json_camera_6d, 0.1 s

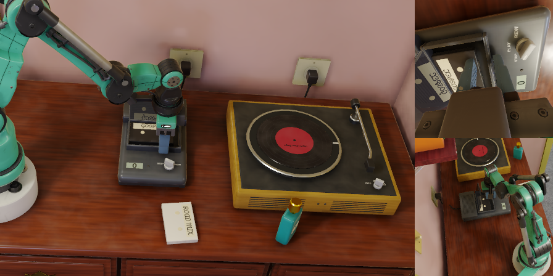R -85 7 1211, -11 68 73, 3 74 -68, 22. Camera 1658, 11 -72 -69
{"arm": {"position": [-0.085, 0.007, 1.211], "rotation": [0.993, 0.056, 0.099, 0.026, 0.736, -0.677], "gripper": 0.022}}

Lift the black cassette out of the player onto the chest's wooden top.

{"arm": {"position": [-0.086, 0.007, 1.211], "rotation": [0.993, 0.053, 0.103, 0.030, 0.736, -0.676], "gripper": 0.022}}
